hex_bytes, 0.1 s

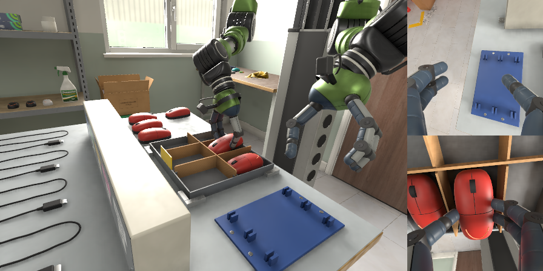R 79 275 583, 9 99 8, -52 -2 85, 44, tips 0 -30 144, 12 30 146, -12 31 146. L 192 161 302, -34 76 -56, -57 30 76, 79, tips 0 49 146, 12 -48 146, -12 -48 147. Camera 333, 2 41 91, 100 -4 0

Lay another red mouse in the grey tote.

802802817800800800C4B8008008008008008008008008008008008008008008005DA800800800800800800800800800
